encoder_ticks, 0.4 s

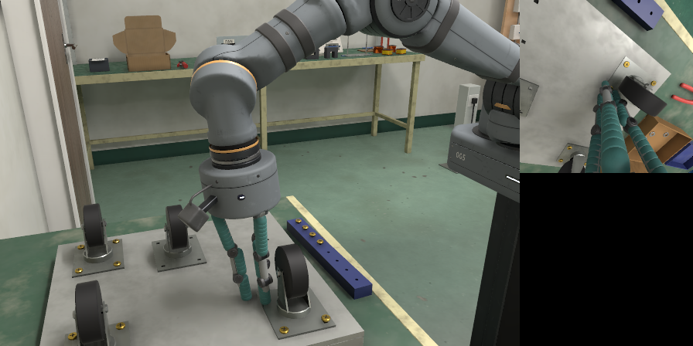R joints -47 47 54 67 -20 76 80, 607 121 826, -11 3 -99, -97 22 11, 20. Torso joints 696. Base. Camera 754 651 1215, -26 -90 -36, -96 29 -2
1516,2583,2667,2811,1824,2918,2964,20,696,0,0,2048

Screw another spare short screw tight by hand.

1544,2515,2653,2843,1791,2897,2678,19,696,0,0,2048
